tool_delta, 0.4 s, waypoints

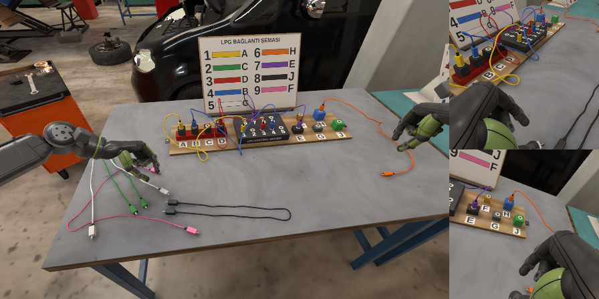R 425 339 363, -17 98 5, 24 0 97, 12, tips 15 28 124, 15 66 125, 6 44 74, -10 40 66, -21 39 60. L -211 462 363, 52 77 -36, -57 0 -82, 11, tips 15 -28 124, 15 -66 126, 6 -43 74, -10 -40 66, -21 -39 60. Base. Head 4 45. Camera 1377, 0 71 70, 100 0 0

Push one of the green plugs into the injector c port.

R501500500500500500499t500500500i499501500m500500500r500501500l500500500 L463563468491501510499t500500500i500500500m500500500r500500500l501500499 E499500
